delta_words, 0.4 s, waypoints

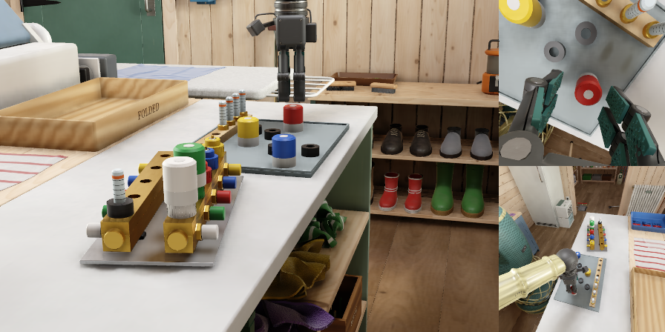R 78 258 1394, 1 100 -1, 8 1 100, 58. Camera 350, -1 28 96, 100 2 0

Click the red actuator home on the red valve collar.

R right 2 down 7 away 9 tipaway 0
